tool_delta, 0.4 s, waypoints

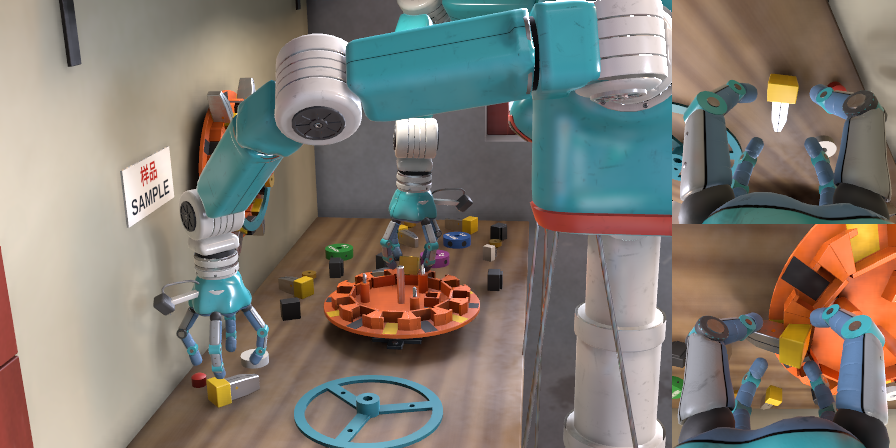R 108 507 1445, -6 100 0, -83 -5 -56, 61, tips 0 -35 123, 40 0 123, 0 39 123, -34 0 123. L -180 528 1122, 0 100 0, -100 0 6, 67, tips 0 40 124, 41 0 123, 0 -40 123, -41 0 123. Base. Camera 592, -1 29 96, 100 5 0

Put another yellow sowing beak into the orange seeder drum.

R453482481500500500509t500493500i502500500m500502499r493500500 L500500500t500500500i500500500m500501500r500500500 B500500500
